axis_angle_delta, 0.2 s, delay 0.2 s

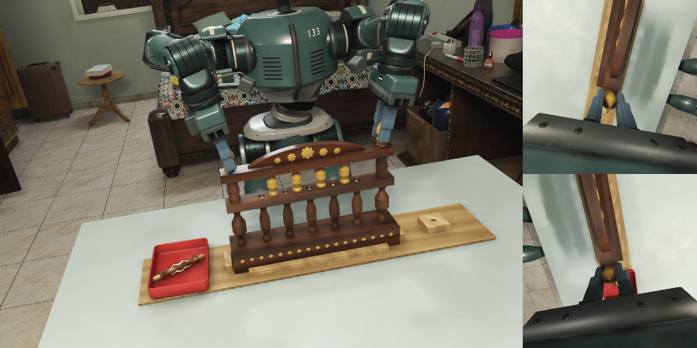R 618 -233 245, 0 21 -98, 100 1 0, 22. L 618 66 250, 0 -21 -98, -100 0 0, 21. Base. Camera 1441 -247 623, -89 8 -45, 14 98 -11

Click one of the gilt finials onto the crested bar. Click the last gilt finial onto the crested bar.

right position: 0.1 0.0 -1.5; rotation: 0.96 0.20 -0.21 0.3; gripper: 0.0
left position: 0.1 0.0 -1.5; gripper: 0.0
base: 0.0 0.0 0.0
